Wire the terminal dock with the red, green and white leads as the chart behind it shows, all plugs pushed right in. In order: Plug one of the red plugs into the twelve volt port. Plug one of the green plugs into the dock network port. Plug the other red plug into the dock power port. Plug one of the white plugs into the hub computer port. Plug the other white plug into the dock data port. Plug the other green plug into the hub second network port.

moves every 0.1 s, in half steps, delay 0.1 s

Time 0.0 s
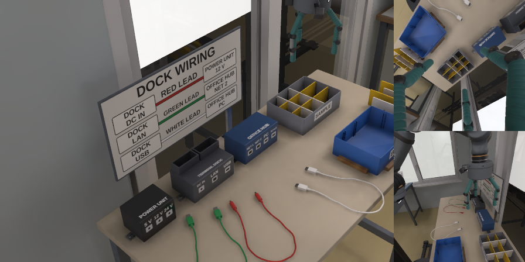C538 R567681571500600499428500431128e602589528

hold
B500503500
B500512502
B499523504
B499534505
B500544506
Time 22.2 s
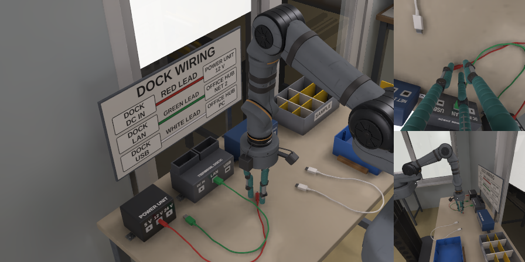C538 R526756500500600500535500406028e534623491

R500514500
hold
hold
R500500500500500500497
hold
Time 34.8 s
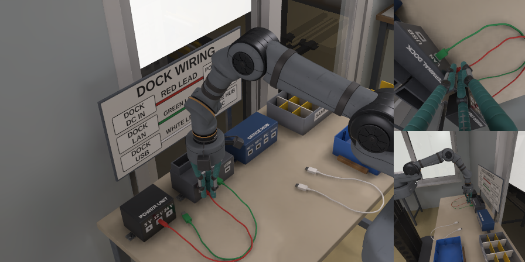C538 R491748500500600500582500442020e521628480

hold
hold
hold
R510478496
R526458496
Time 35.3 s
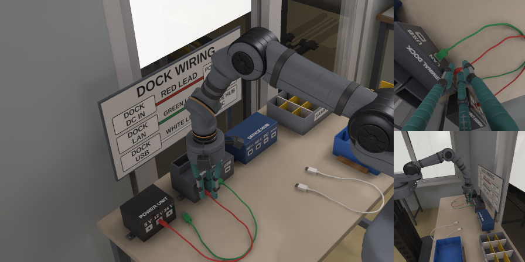C538 R491747500500600500582500442025e521625479

R556462508500506500500
R582480525499510499500e538460524
R596494537499512499500
R596502537499512499525
R600504539499512499500
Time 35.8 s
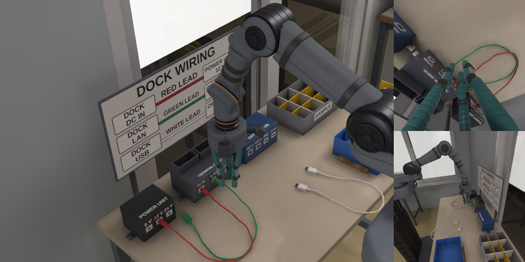C538 R513741506500600500576500436026e533615487

R603502542500512500500
R601502540501512499500
R600502539500512497500
R600504539499512499500
R601504540499512499500
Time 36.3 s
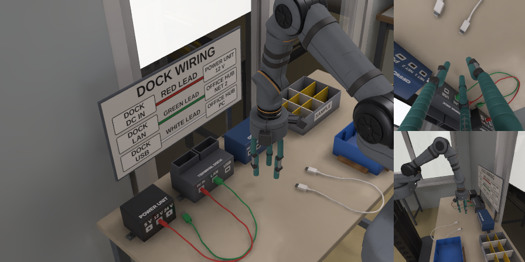C538 R538742516500600500569500428050e552612500

R601502540500512500500
R596502537501512499500
R578502529500508497500
R554502521499504499500
R528502513500502500500
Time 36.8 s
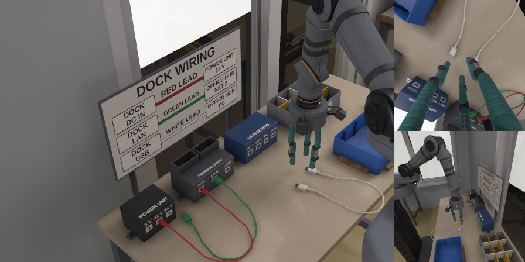C538 R564743526500600500562500421050e570612508

hold
R500500500
hold
hold
R517514501500500500484
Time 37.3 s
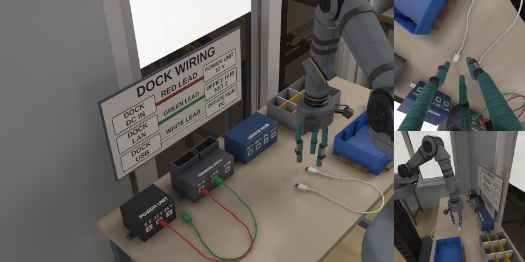C538 R565743526500600500562500421050e571612509

R530532500
R525548501
R513556502
R504546499501500499500
R499530499
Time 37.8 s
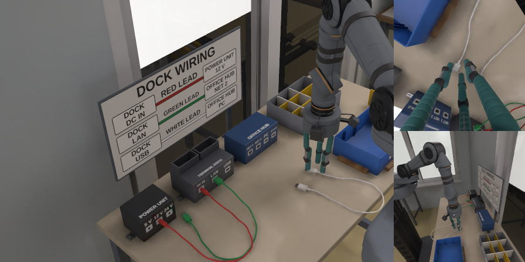C538 R570755526500600500562500421034e574623514

R499514499
hold
hold
R500500500500500500497
hold
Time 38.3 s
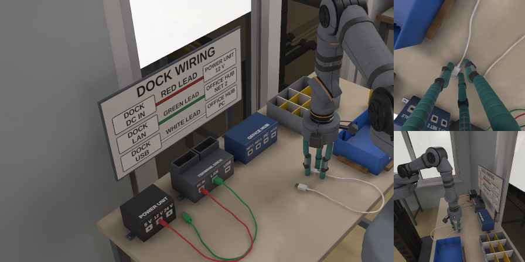C538 R570757526500600500562500421034e573625514

R500500500500500500487
hold
hold
hold
hold
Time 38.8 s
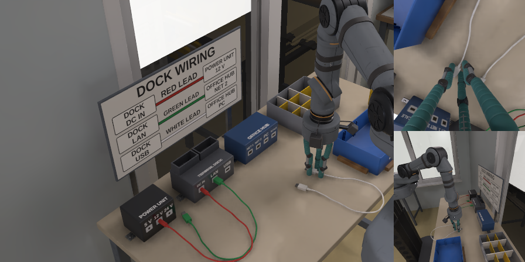C538 R570757526500600500562500421023e573625514

hold
R494476505500502500489
R487454512
R466454525500504500500
R446468539500508500500
R431484552500510500500
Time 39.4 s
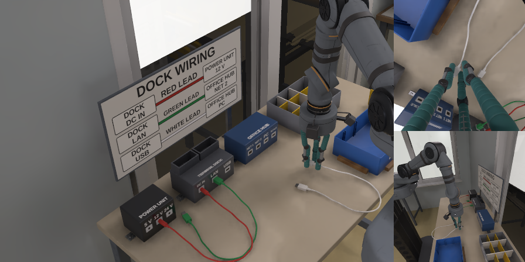C538 R563748532500600500558500419022e570619511

R427496556500508500500
R431500555501508501500
R441502548501508501500
R456502538
R470502527501502501500
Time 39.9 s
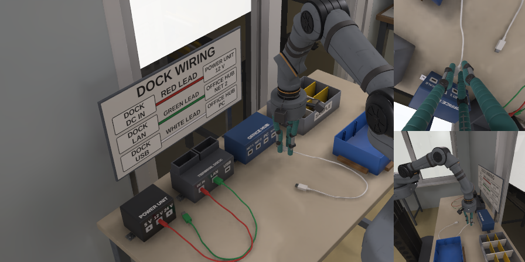C538 R547747545501600499553499415021e561628511

R485500516
R493500507
R497500503
R499500501
hold
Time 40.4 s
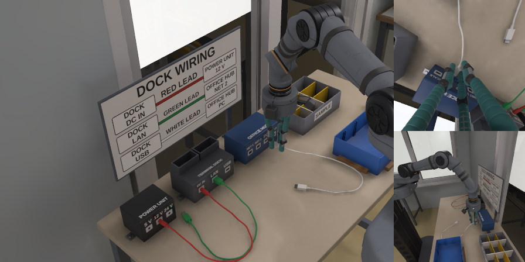C538 R544748548500600500552500415021e560630511

hold
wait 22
R499500501
R496500504
R494502505
R494502505500502500500
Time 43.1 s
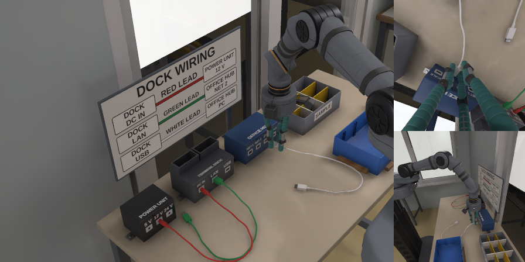C538 R543748549500600500552500415021e560631511

R494502505
R493500507
R493500507
R491500508
R492500510
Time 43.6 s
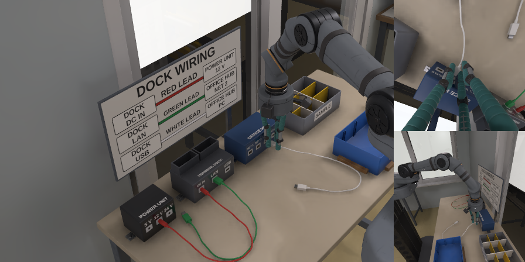C538 R541748550501600499551499414021e559633511

R491500511501498501500
R488500514503496503500
R485500516506494503500
R485500519506494503500
R482500522507496505500
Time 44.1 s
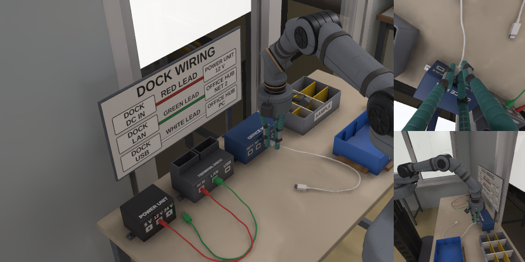C538 R541748551500600499554499416021e559635512

R481500523
R484498518506498503500
hold
hold
R492500510504498502500
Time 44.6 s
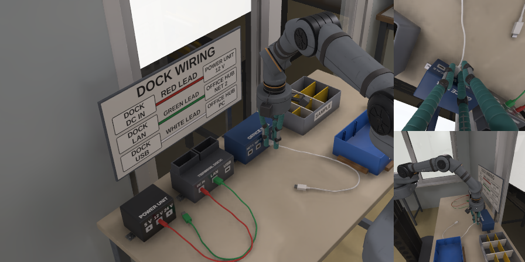C538 R540748551500600500554500416021e559635512

R499500501501500499510
R500500500
hold
hold
hold
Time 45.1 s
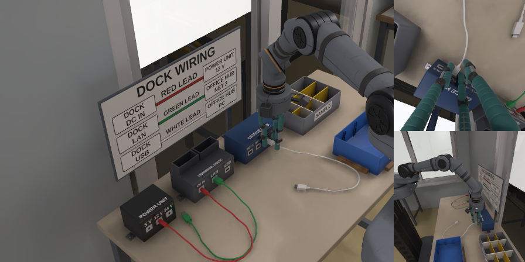C538 R540748551500600500554500416031e559634511

hold
hold
hold
R506482492
R512464481500498500500
R522466459499490501500
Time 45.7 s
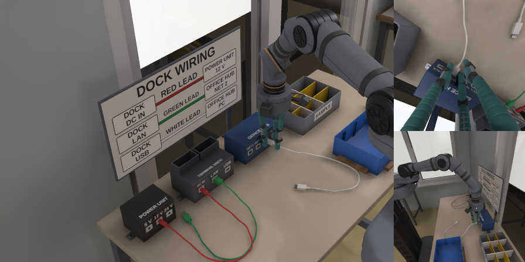C538 R541744549500600501555501416031e559629510

R527478435497482500519
R529492422499478499500
R528502415499476499500
R530504411499474499500
R531504412499474499500
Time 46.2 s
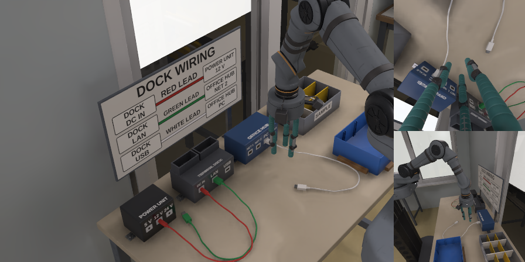C538 R549742528500600501571501430050e560614505

R530506414497476500500
R526506419497478500500
R523504436499486499500
R516502455499492499500
R508502476
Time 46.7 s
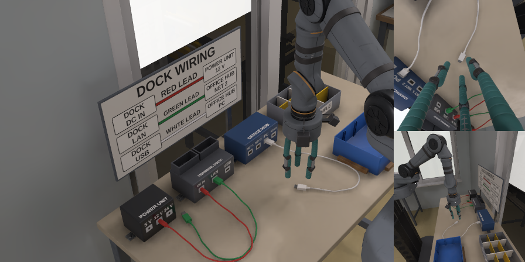C538 R555743509500600501582501443050e559610502

hold
hold
R500500500
hold
hold
R515516505500500500483
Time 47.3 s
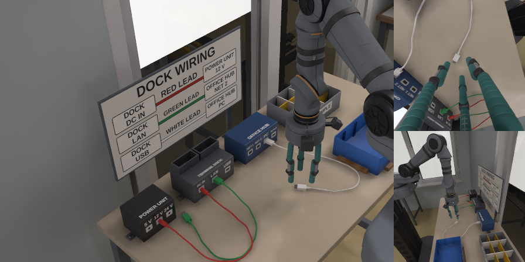C538 R556743508500600500582500443050e559610502

R529532508
R527548508
R513556505500498500500
R503546500
R500530500
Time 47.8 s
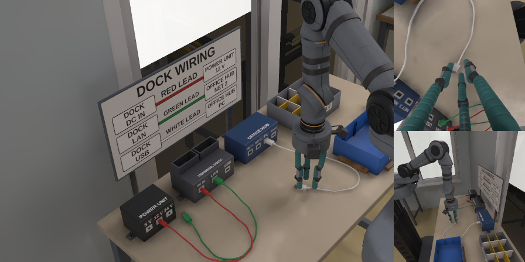C538 R561754510500600500583500444033e561622509

R500514500
hold
hold
R500500500500500500497
hold
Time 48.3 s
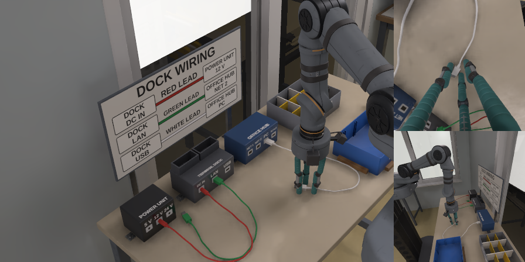C538 R560756510500600500583500444032e561623510

R501500499500500500487
hold
hold
hold
hold
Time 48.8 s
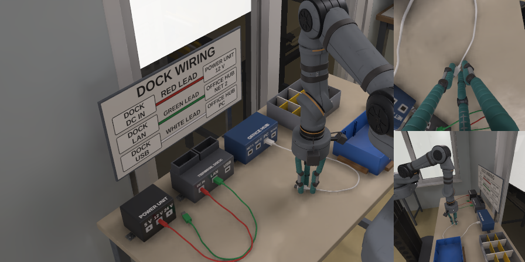C538 R561756509500600500583500444022e561623510

hold
R491476502500504500490
R479452503500508500500
R452452501500514500500
R422468501500520500500
R402486503500522500500
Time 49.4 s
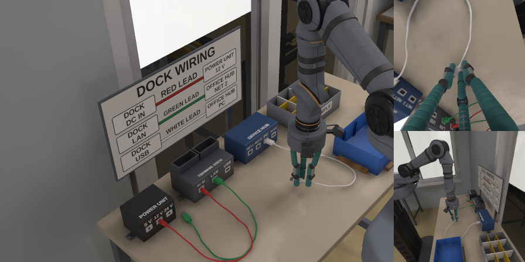C538 R550747510500600500576500435021e555615503

R395496504500524500500
R396500505500524500500
R398500504500524500500
R405500508500522503500
R414502516500520503500
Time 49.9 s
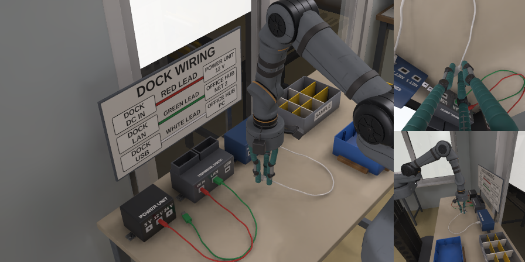C538 R525747511501600500561499421021e538619493

R438502518501514501500
R464500522501508501500
R482500516
R492502510
R496500504
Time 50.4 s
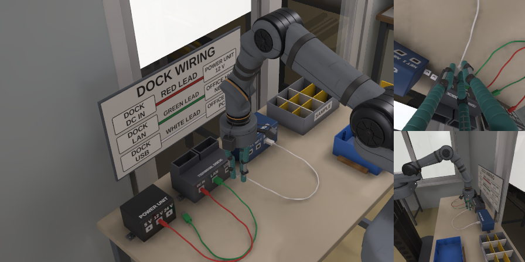C538 R513748516500600500553500415021e534624493

hold
R499500501
hold
hold
hold
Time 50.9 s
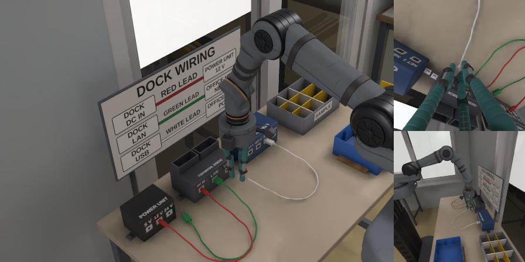C538 R512747517500600500553500415021e534624493

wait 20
R499500501
R494500503
R491502505
R490502507
R493502507
R494500508
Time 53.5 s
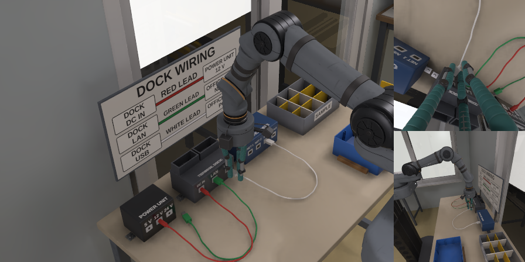C538 R511748518500600500553499415021e534626493

R492500510
R490500512503498503500
R488500514503496503500
R485500516504494504500
R484500518
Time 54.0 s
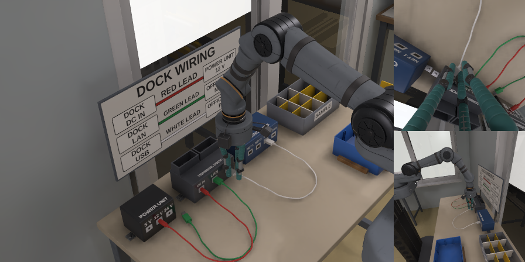C538 R510748519500600499555499416021e534627493

R481500520507496505500
R481498523507496505500
hold
R485498516
hold
